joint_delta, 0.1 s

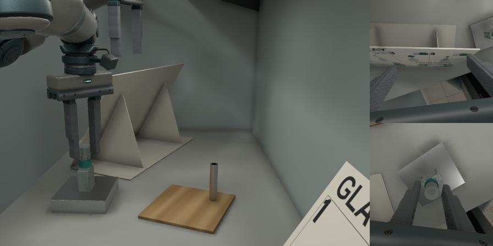R joints 100 3 -93 116 -82 83 -40, 402 92 118, 0 0 -100, -47 -88 0, 39. L joints 144 62 -112 125 -56 98 -119, 405 332 319, 0 0 -100, 0 -100 0, 128. Torso joints 626. Camera 797 -583 367, -24 94 -24, 97 25 1

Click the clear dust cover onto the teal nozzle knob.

R508500507501507504502531
